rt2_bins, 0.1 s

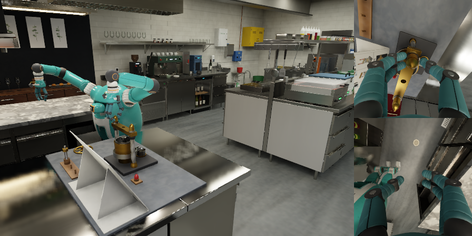R 364 -382 257, -1 -1 -100, 16 -99 0, 37, tips 0 -28 145, 12 26 147, -12 27 147. L 386 488 265, 0 0 -100, -100 -2 0, 27, tips 0 23 145, 12 -21 146, -12 -22 147. Base. Camera 1219 1501 658, -78 -55 -30, -58 82 0

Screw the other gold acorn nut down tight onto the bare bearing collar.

0 128 128 128 128 128 128 179 128 128 128 128 128 128 128 128 128 128 128 128 128 128 148 195 128 128 128 128 128 128 128 128 128 128 128 128
